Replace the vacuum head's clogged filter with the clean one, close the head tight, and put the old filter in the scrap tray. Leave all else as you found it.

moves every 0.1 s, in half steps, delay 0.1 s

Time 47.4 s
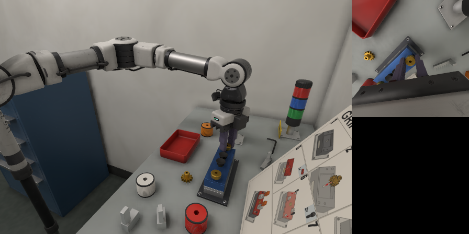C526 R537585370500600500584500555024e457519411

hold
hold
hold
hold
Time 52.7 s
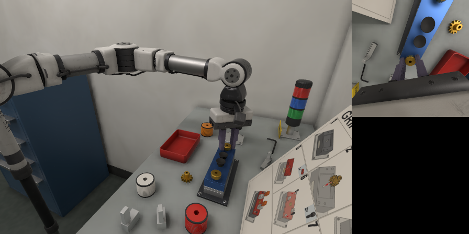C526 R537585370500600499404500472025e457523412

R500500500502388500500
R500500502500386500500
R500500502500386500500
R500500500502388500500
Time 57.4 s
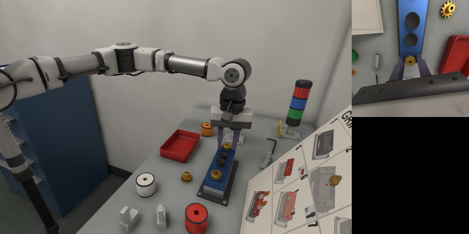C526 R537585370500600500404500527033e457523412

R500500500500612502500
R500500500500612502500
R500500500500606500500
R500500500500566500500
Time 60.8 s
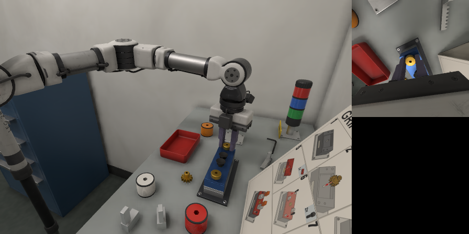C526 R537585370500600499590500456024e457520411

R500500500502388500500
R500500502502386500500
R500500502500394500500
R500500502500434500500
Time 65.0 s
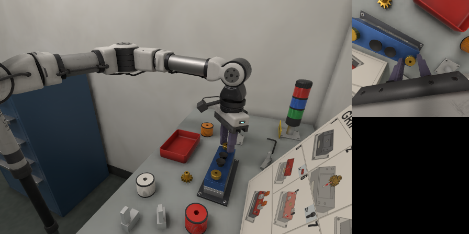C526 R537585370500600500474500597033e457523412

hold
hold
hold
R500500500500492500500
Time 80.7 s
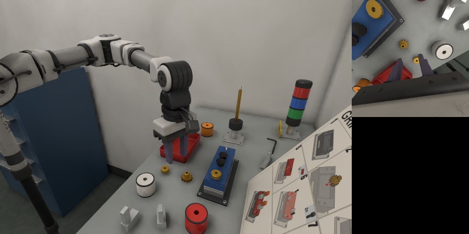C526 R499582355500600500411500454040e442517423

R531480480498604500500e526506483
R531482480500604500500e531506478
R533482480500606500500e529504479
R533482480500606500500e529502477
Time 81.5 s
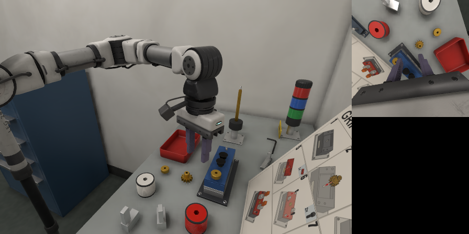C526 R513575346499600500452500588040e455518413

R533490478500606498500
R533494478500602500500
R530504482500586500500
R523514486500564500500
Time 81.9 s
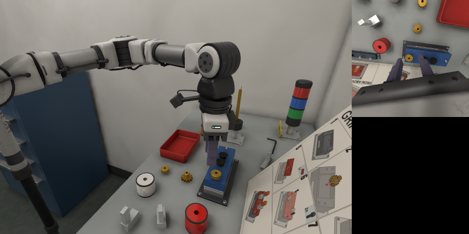C526 R519573342500600500518500598040e459518409

R512520492500538500500
R503520496
R500512500500504500500
hold
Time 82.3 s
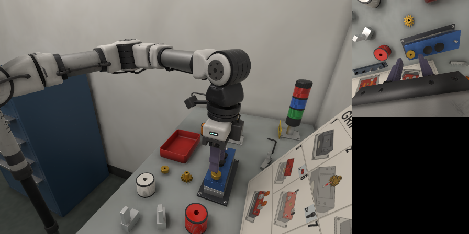C526 R522577340499600500548500588040e462521406

hold
R500508500498498498497
R500516502
R500524502
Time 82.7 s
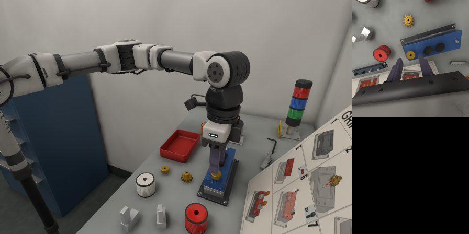C526 R522577340500600500548500588040e461521407

R500528502
R500528500
R500526500
R500518500
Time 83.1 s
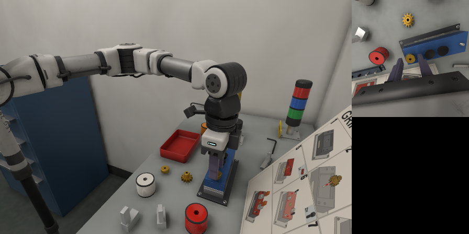C526 R523584340500600499547501588037e461524407

R500510500
hold
hold
R500500500500502500463
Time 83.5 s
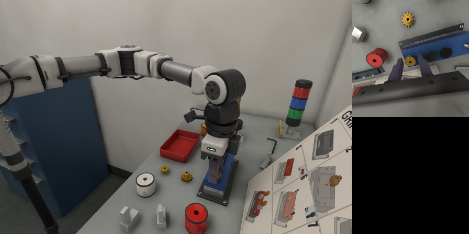C526 R523586340500600499547501588037e461525407

hold
hold
hold
hold
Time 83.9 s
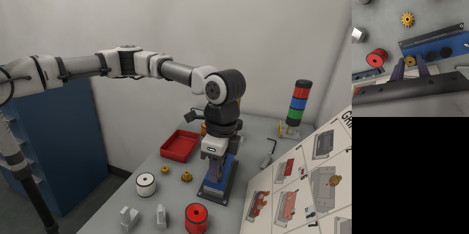C526 R522586340500600499548501588025e461525407

hold
R500500502500492500500
R500500502500452500500
R500500500500410500500
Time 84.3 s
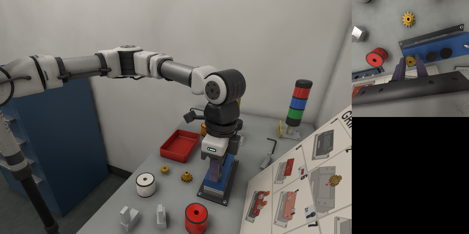C526 R522586340500600499535501594025e461525407

R500500500500390500500e502506498
R500500502500388500500
R500500502500388500500
R500500502500386500500
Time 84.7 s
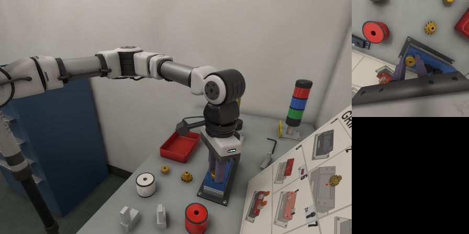C526 R522586340501600499465501594025e461526407

R500500502500386500500
R500500502500388500500e502504500
R500500502500388502500
R500500502500386502500
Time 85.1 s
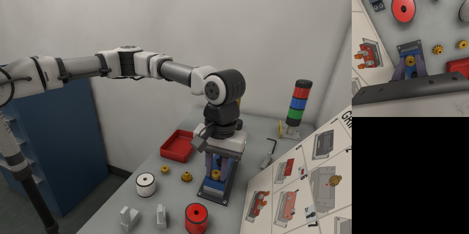C526 R523586340501600500404501527025e461526407

R499500504500386500500
R499500504500386500500
R499500504500388500500e500504502
R497500504500388500500
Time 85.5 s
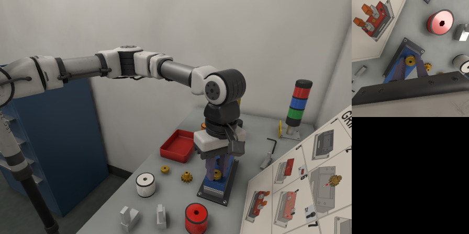C526 R523586340501600499415500447025e461526407

R497500504500386502500
R498500502500386502500
R498500502500386502500
R498500502500388502500
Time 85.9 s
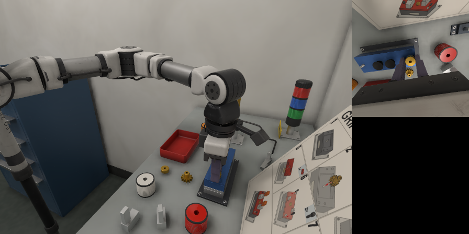C526 R523586340501600500473500404025e461526407

R498500502500388502500
R498500502500386502500
R498500502500386500500
R498500502500388500500
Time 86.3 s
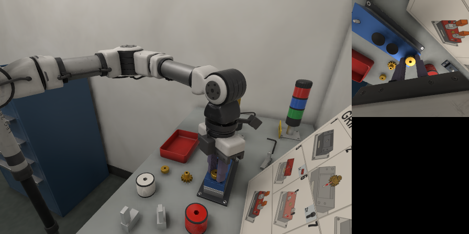C526 R523585340501600500554500416025e461525407

R498500502500388500500
R498500502498386500500
R498500500498386500500
R498500500500394500500
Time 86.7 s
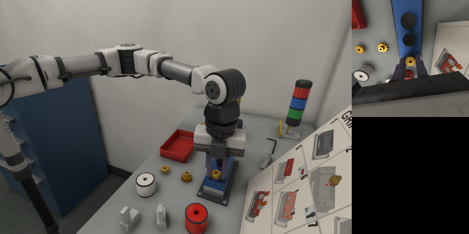C526 R523585340501600500599499484025e461524407

R498500500500434500500
R498500500500476500500
hold
hold
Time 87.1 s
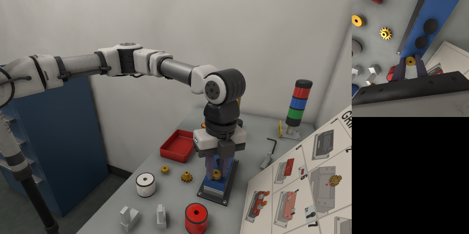C526 R523585340501600500597499524025e461523407

R500500500500502500514
R500500500500502500508
hold
hold
R500500500500500500500
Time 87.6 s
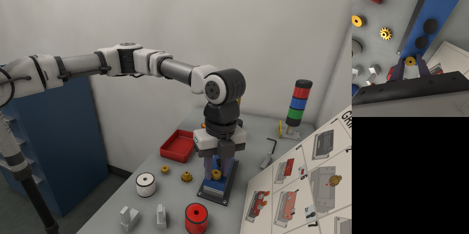C526 R523585340501600500597499523038e461523407

hold
R500500500500508500500
R500500500500546500500
R500500500500588500500
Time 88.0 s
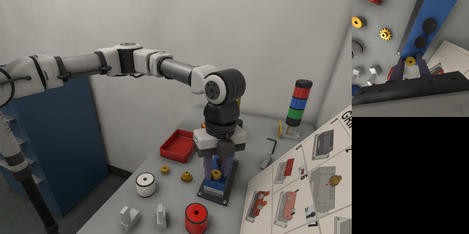C526 R523585340501600500599499517033e461523407

R500500500500608500500
R500500500500612500500
R500500500500614500500
R500500500500614500500
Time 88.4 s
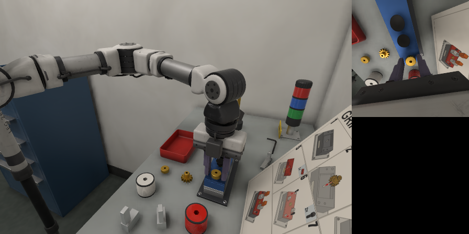C526 R523585340500600499582499442033e461523407

R500500500500612500500
R500500500500612500500e500522502
R500500500500614498500
R500502500500614500500
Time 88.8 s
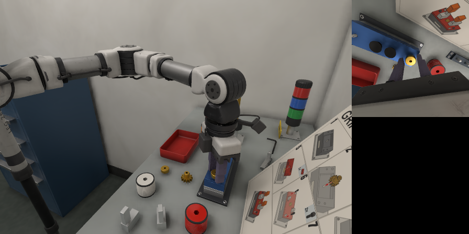C526 R522586340500600499501499400033e461526407

R500500500500612500500
R500500500500612500500
R500500500500614500500
R500500500500614500500
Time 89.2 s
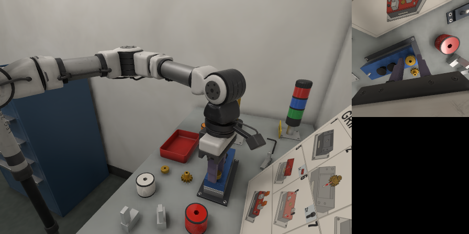C526 R523586340500600500426500433033e461525407

R500500500500612500500e500504502
R500500502500612500500
R500500500500612500500
R500500500500612500500
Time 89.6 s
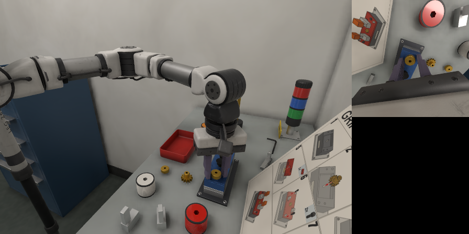C526 R523586341500600500400500499033e461526407

R500500500500614500500
R500500500500614500500
R500500500500612500500
R500500500500612500500e500504502
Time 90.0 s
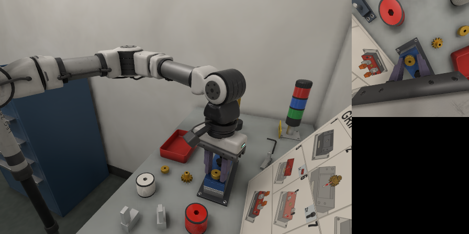C526 R523586340500600500440500580033e461525407

R500500500500614500500
R500500500500614500500
R500500500500612498500
R500500500500604498500
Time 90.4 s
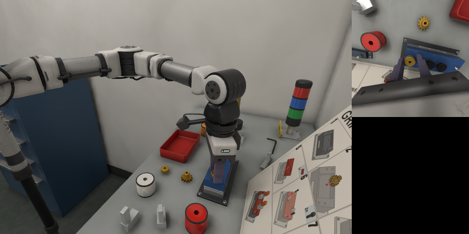C526 R523586340500600499510501600033e461525407

R500500500500566500500
R500500500500526500500
hold
R500500500500500500467
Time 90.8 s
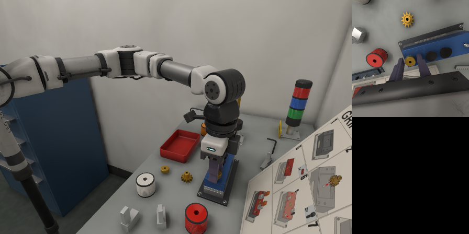C526 R523586340501600499548500588033e461525407

hold
hold
hold
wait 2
R502500502500492500500
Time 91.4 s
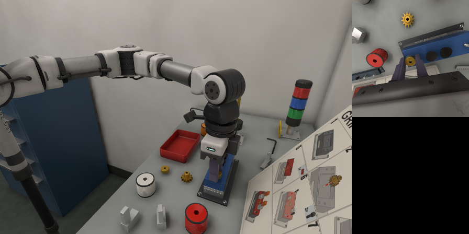C526 R522586340501600499548500588024e461525407

R502500502500452500500e502504500
R502498502500410500500
R502498502500390500500
R502498502500386500500
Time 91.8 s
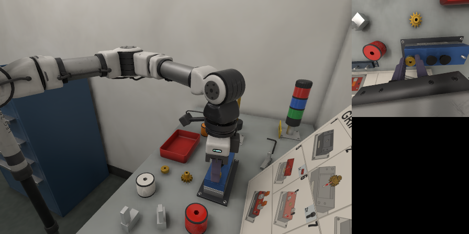C526 R522586340501600499517501599024e461526407

R502498502500386500500
R502498502500386502500e502504498
R502498502500386502500
R502498502500384500500
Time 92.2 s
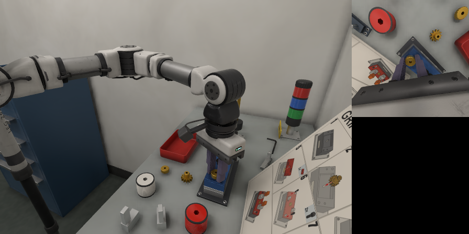C526 R522586340500600500439501579024e461525407

R501498504500384500500
R499500504500386500500
R499500504500386500500
R499498504500384500500e500504502
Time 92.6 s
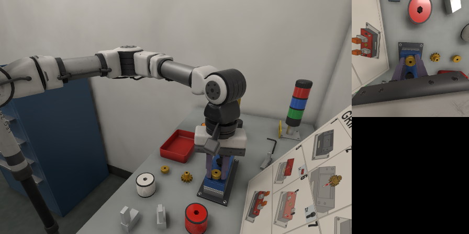C526 R523585340500600499400500497024e461525407

R499498504500384500500
R499498504500386500500
R499498504500386500500
R497500504500386502500
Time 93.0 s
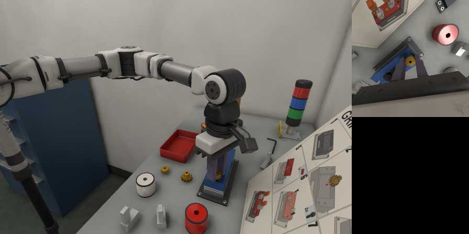C526 R523585340501600499436500423024e461525407

R497500504500386502500
R497498504500386502500e500504502
R497498504500384502500
R498498502500384502500
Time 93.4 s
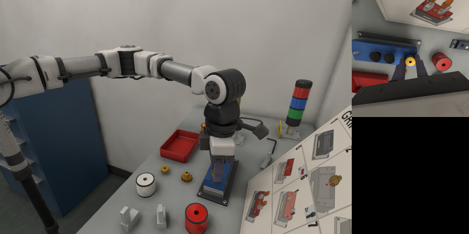C526 R523585340501600500514499401024e461526407

R498498502500386502500
R498498502500386502500
R498498502500386500500e500504502
R498498502500386500500
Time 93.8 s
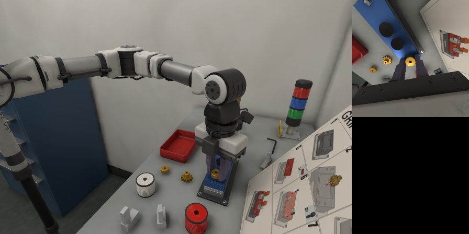C526 R523585340501600500577499436024e461525407

R498498502500386500500
R498498502500392500500
R500498500500432500500
R500498500500474500500
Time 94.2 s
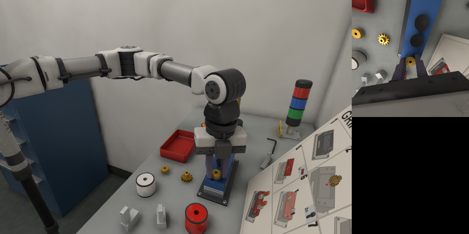C526 R523585340501600500598499518024e461525407

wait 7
R500498500500500500514
R500498500500500500509
hold
hold
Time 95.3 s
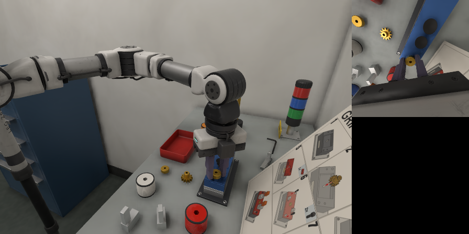C526 R523585340501600500597499523024e461525407

hold
hold
R500500500500524500500
R500500500500568500500
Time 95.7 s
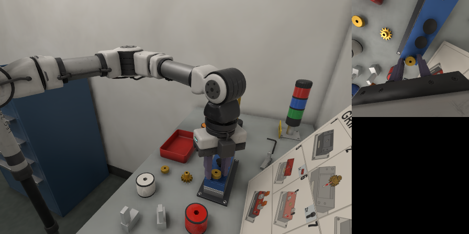C526 R523585340501600500599499517033e461525407

R498500500500602500500
R498500500500612500500e500504502
R500500500500612500500
R500500500500612500500
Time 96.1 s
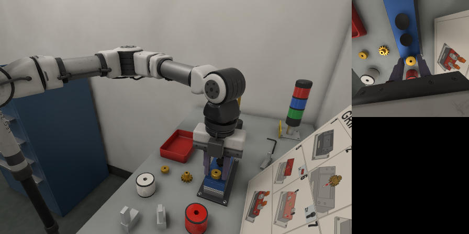C526 R522585340501600500582499442033e461525407

R500500500500614500500
R500500500500614500500
R500500500500614500500e500504502
R500500500500612500500
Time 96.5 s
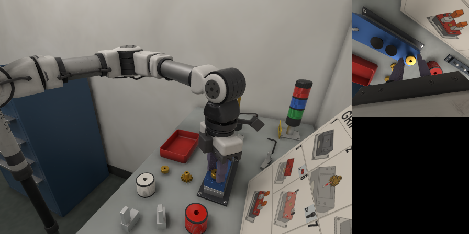C526 R522585340500600500522499402033e461525407

R500500500500612500500
R500500500500612500500
R500500500500614500500
R500500500500614500500
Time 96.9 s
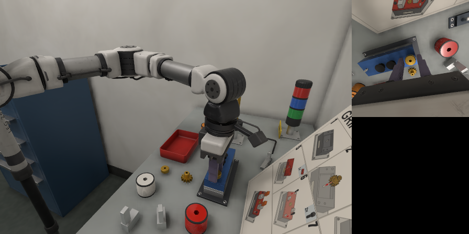C526 R522585340500600500442500418033e461525407

R500500500500612500500e500504502
R500500500500612500500
R502500500500614500500
R502500500500614500500
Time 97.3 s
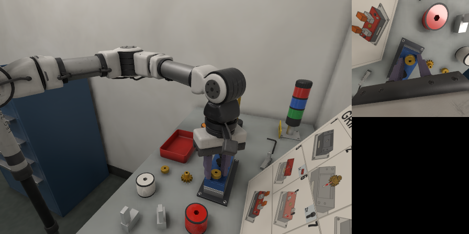C526 R522585340500600500401500489033e461526407

R500500500500612500500
R500500500500612500500
R500500500500612500500e500504502
R500500500500614500500
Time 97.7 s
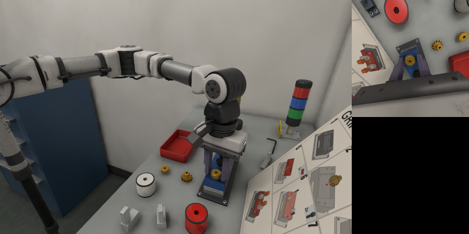C526 R523585340500600500425500566033e461525407

R500500500500614500500
R500500500500612500500
R500500500500588500500
R500500500500544500500
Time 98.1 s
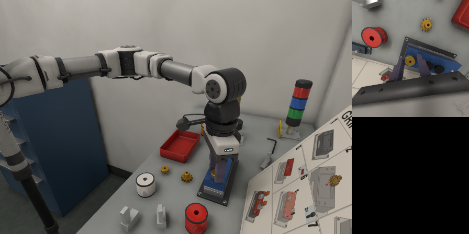C526 R523585340500600499497501600033e461525407

hold
hold
R500500500500498500467
hold
hold
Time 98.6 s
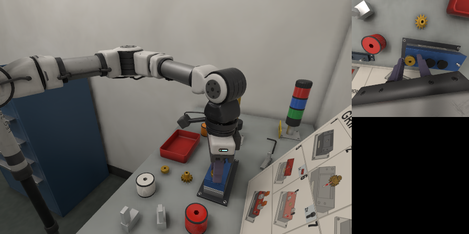C526 R523585340500600499508501600033e461525407

hold
hold
hold
R500500502500476500500
R500500502500432500500e500504502
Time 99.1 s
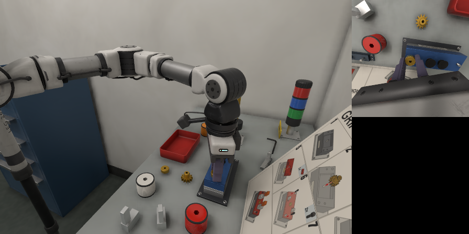C526 R523585340500600499508501600025e461525407

R500500502500398500500
R500500502500386500500
R500500502500386500500
R500500502500386500500
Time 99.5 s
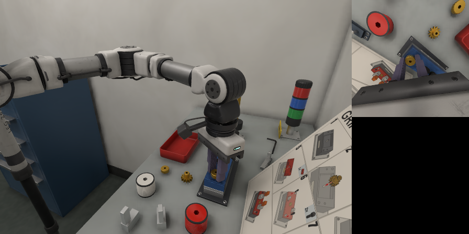C526 R523585340500600499447501585025e461525407

R500500502500386500500e500504502
R500500502500386500500
R500500502500386500500
R500500502500386500500
